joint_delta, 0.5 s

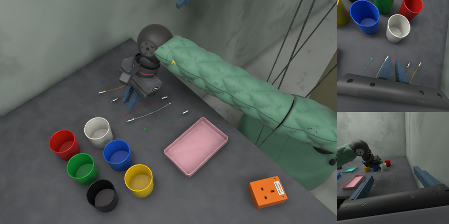R joints -17 15 -9 119 76 -31 111, 593 -116 997, 74 67 -7, 67 -73 8, 110. L joints 13 21 -31 103 2 -86 71, 729 187 879, 45 17 -88, 58 -80 14, 15. Torso joints 930. Camera 627 679 1577, -1 -54 -84, -99 9 -5

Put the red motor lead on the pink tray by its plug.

R499501500501501500499500 L540495459418540501407500
